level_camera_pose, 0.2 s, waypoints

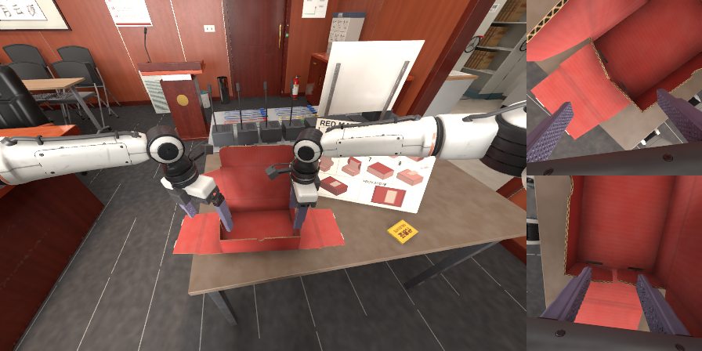R 102 470 333, 0 100 0, -6 0 100, 68. L -157 442 297, 14 99 0, 91 -12 -40, 128. Base. Head -4 42. Camera 552, 0 67 74, 100 0 0
R526617333500600500494500600068 L461611324514599500591488460128 B500500500 E500500

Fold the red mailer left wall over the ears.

R526621333500600499494501600069 L443612325501600500600499503128
